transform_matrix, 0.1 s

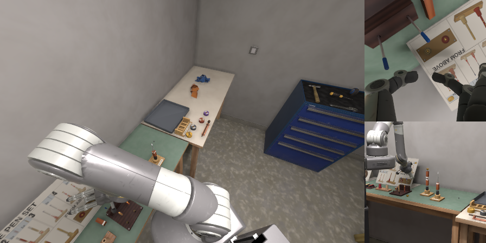R 451 407 996, 49 56 -67, -24 82 52, 30, tips 0 -28 158, 30 125 157, 0 25 160, -30 125 157. Base. Camera 10 118 1834, 60 -33 -73, -48 -88 0
matrix: -0.842 -0.236 0.486 0.451 0.093 0.823 0.561 0.407 -0.532 0.517 -0.671 0.996; gripper: 0.030; thumb: 0.000 -0.028 0.158; index: 0.030 0.125 0.157; middle: 0.000 0.025 0.160; ring: -0.030 0.125 0.157
base: 0.000 0.000 0.000

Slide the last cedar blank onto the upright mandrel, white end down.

matrix: -0.862 -0.293 0.413 0.441 -0.054 0.865 0.499 0.419 -0.503 0.408 -0.762 0.985; thumb: 0.000 -0.028 0.159; middle: 0.000 0.026 0.160; ring: -0.030 0.124 0.157
base: 0.000 0.000 0.001
